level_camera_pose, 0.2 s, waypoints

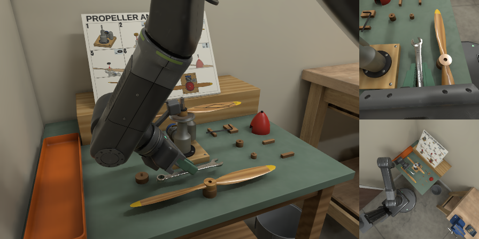R 19 354 499, 64 71 29, 41 0 -91, 13. Base. Camera 396, -1 42 91, 100 1 0
R505588375564571529541500409013 B500500500

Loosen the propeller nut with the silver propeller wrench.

R500580374564571528540500408000
